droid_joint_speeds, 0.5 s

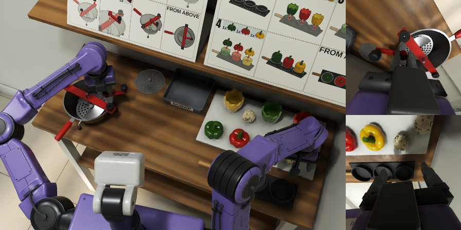R joints 163 -10 -32 115 39 -66 -23, 408 -399 108, 0 0 -100, 0 -100 0, 94. L joints 111 52 85 93 -35 -123 -73, 529 256 139, 3 1 -100, -38 92 0, 20. Torso joints 616. Base. Camera -131 -185 1268, 48 15 -87, 22 -97 -4

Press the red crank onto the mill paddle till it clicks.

[0.00, 0.00, 0.00, 0.00, 0.00, 0.00, 0.00, 0.00, 0.24, 0.18, -0.28, -0.06, 0.08, 0.00, 1.02, 1.00, 0.000, 0.000, 0.000, 0.000]
